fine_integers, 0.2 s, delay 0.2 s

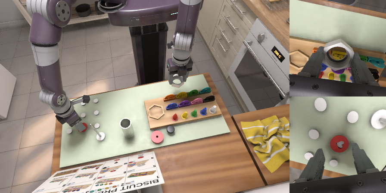R 453 -446 67, 1 0 -100, 87 50 0, 58. L 367 32 132, 1 0 -100, 0 100 0, 56. Base. Camera 824 -169 776, -53 5 -85, 19 98 -6
45282,-44575,6735,15691,27128,13,5804,36739,3247,13186,60,31326,-53,5613,0,0,0

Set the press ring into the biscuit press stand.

45404,-44639,6645,15689,27129,1,5804,43586,-5809,11097,71,31355,-104,5020,-6,-5,0
